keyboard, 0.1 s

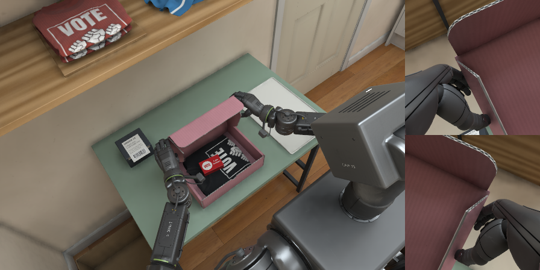R 26 863 703, -70 62 35, -39 -75 53, 45, tips 15 10 105, 17 68 106, 4 68 105, -11 68 103, -23 70 92. L -201 862 540, -11 61 78, 38 75 -54, 45, tips 15 -10 105, 17 -69 105, 3 -68 105, -10 -68 102, -23 -70 92. Base. Camera 1875, -9 82 56, 99 11 0

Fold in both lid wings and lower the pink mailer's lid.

R> d4 f6 s5 index 0 -1 0 L> d3 f5 s4 j1 thumb -1 0 0
